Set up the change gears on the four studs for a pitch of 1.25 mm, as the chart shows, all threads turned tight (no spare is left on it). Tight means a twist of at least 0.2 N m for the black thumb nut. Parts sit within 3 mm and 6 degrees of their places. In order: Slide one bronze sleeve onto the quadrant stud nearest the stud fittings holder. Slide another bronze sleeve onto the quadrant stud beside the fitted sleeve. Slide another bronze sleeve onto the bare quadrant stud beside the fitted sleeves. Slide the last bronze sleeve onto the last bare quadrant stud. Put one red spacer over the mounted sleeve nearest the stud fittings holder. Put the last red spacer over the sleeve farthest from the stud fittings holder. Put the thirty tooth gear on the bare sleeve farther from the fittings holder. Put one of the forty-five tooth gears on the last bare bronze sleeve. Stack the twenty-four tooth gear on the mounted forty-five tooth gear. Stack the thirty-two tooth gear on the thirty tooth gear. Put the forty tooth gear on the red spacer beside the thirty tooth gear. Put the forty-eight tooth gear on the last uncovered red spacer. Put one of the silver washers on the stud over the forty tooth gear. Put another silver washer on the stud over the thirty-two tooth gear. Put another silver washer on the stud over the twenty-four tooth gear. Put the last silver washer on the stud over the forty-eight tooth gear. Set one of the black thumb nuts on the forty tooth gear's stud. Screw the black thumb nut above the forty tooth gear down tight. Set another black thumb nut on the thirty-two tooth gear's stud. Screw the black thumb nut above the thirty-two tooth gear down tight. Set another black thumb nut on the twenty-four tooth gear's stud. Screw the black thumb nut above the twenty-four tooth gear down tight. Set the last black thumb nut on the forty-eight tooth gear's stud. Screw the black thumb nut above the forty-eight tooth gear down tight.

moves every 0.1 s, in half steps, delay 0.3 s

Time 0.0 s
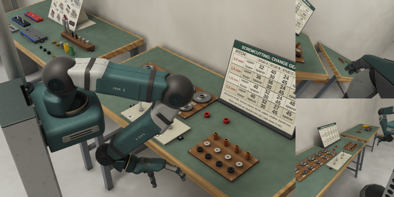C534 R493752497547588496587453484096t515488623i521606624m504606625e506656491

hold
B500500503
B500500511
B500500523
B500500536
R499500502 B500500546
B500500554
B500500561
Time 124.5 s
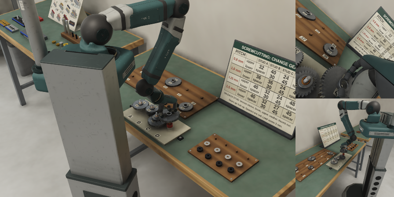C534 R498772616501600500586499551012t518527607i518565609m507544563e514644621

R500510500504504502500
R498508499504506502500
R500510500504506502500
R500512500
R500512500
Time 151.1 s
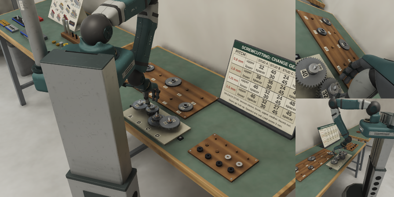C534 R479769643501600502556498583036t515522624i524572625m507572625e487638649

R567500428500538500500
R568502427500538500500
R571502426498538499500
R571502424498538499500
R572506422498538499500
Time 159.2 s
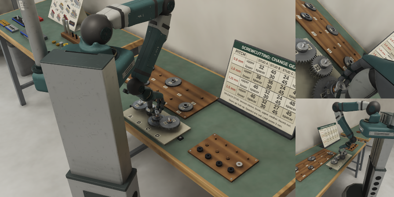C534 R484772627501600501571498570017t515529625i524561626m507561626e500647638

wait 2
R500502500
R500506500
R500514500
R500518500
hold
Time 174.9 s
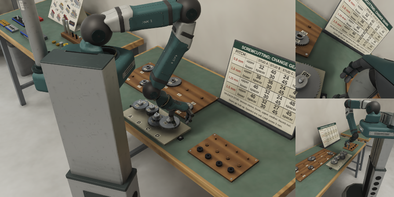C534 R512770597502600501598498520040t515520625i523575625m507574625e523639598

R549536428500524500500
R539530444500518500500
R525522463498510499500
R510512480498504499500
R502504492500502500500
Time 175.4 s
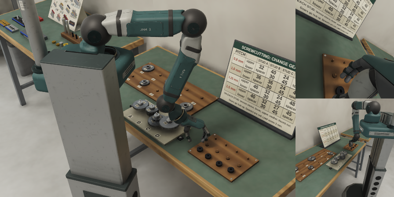C534 R526778577502600500600498494040t515520625i523575625m507574625e525642575

hold
hold
R500512500
R500526500
R500530500
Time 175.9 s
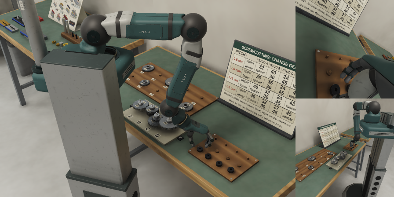C534 R528780573502600500600498490040t515520625i523575625m507574625e525644570

R500526500
R498516499
hold
hold
Rt500507500i500495500m500495500
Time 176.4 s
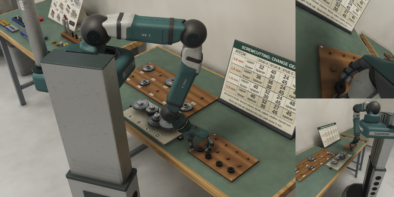C534 R529787573502600500600498490040t515520625i523575625m507574625e524650570

hold
Ri500495500m500495500
Rt500506500i500495500m500495500
Rt500505500i500495500m500495500
Rt500505500i500495500m500495500
Rt500506500i500495500m500495500
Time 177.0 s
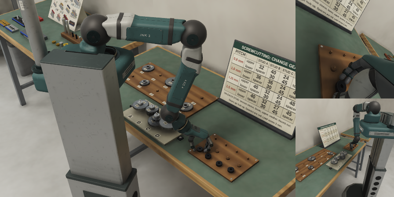C534 R528787573502600500600498490030t515525625i523570625m507569625e524650570

Rt500504498i500498499m500498499
Rt501512496i500495498m500496498
Rt502519493i499492497m499493496
Rt502520493i499490497m499491496
Rt501519494
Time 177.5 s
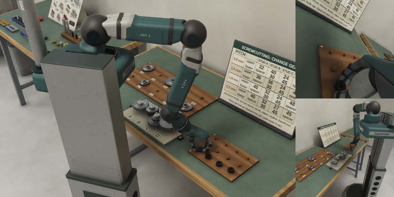C534 R528787573502600500600498490022t515528625i524565626m507564626e524650570

hold
Ri498490497
hold
R500492500
R500478500
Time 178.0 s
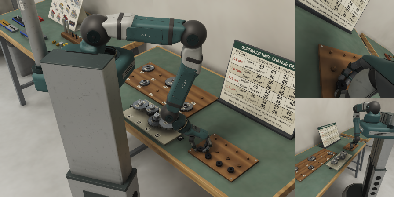C534 R528787573502600500600498490019t515531624i524565625m506564625e524650570

R488466514500496500500
R470460539500488500500
R452462561500480500500
R441466573500474500500
R438470581500470500500
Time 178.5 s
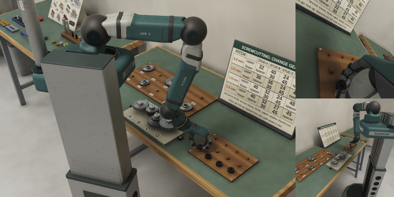C534 R528783574502600500600498492019t515531624i524565625m506564625e525647571

R437470582500468500500
R435470582500466500500
R436472580500464500500
R439476577502464501500
R442480576502464501500
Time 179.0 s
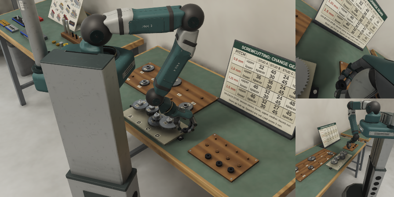C534 R513773593502600500599498517019t515531624i524565625m506564625e524643592

R444486573502462501500
R443494570500462500500
R444498568502464501500
R443500570502464501500
R445500571502464501500
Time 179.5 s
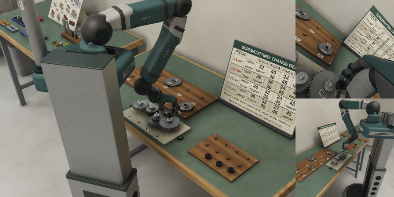C534 R497767614502600501587498549019t515531624i524565625m506564625e514641619

R445500571500464500500
R440500571500464500500
R437498573500464500500
R435498577500464500500
R436500580500466500500
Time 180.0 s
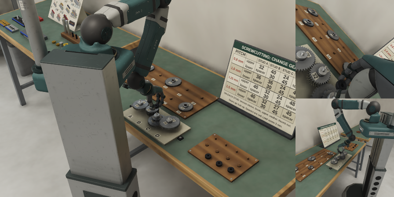C534 R482767633502600501565498576019t515531624i524565625m506564625e496639642

R445504566502472501500
R460510545502482501500
R478512522499492502500
R491508509
hold
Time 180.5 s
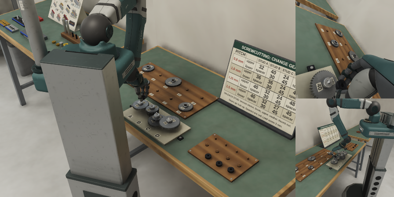C534 R467767653501600502538498593019t515531624i524565625m506564625e472634656

hold
hold
R501506498501500498500t500517495i498489497
R501514498
R500516500
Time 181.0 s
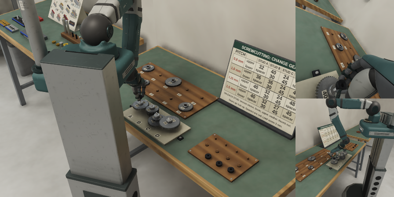C534 R464769656500600502534498594019t515531624i524565625m506564625e469635658

R498516499500500500500
R499510497
hold
hold
Rt501514496i499492498m500494498
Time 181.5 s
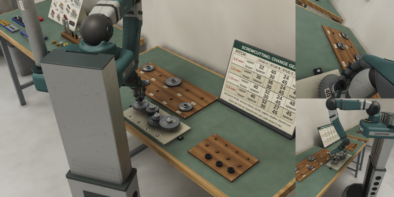C534 R464773656501600502534498594019t514530624i524564625m506563625e469639658

Rt500505499i500497499m500498499
Rt500499500i500501500m500501500
Rt500497500i500503500m500503500
Rt500495500i499505500m500505500
Rt500494500i500505500m500506500
Rt500496500m500504500
Ri500501500
R499500502t501500500
R486500506500494500500
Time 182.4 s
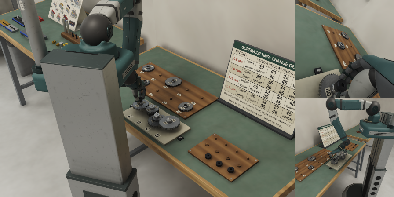C534 R464773655501600502534498594031t514524624i524570625m506570625e469639658

R471498510500490500500
R462498495500488500500
R467500477500490500500
R504500478500504500500
R542500483500518500500m501499500
R561500477500524500500m499494500
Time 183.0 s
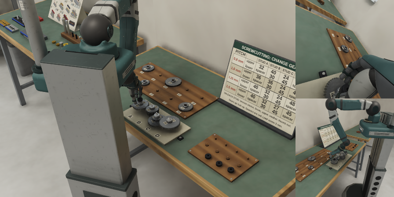C534 R458772656501600502528498596033t515524624i524571625m506571625e464639660

R562502475499524502500m499490499
R546502512i499493499
R524500555500500500500i499492499m500499499
R492498552499490497500i500498500m500501500
R464500527498484499500
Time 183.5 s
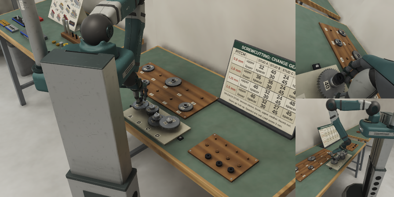C534 R467773651500600502540498592035t515524624i525576626m506570626e473641656

R454500517500484500500i500501500
R452500516502484501500t509505500
R453500488503488499500t511510500
R465500449500494500500t507511499
R504500451500506500500t501503500
